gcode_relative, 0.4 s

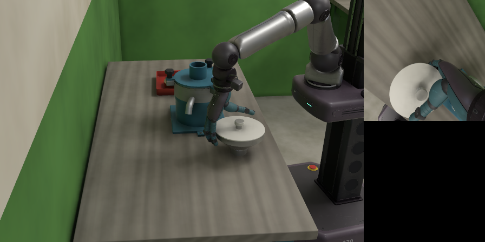R 534 300 88, -59 0 -81, 81 0 -59, 96, tips 15 -27 115, 21 117 118, 4 119 118, -12 118 116, -28 108 99. Base. Camera 996 1455 784, -22 -85 -48, -97 25 0

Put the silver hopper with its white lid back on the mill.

G91 G1 X-1.0 Y-0.7 Z-0.8
M100 (thumb) 0.0 6.5 3.6
M100 (index) 0.0 0.6 -0.5
M100 (middle) 0.1 -6.5 3.7
M100 (ring) 0.1 -8.2 4.2
M100 (little) 0.0 -5.1 2.6
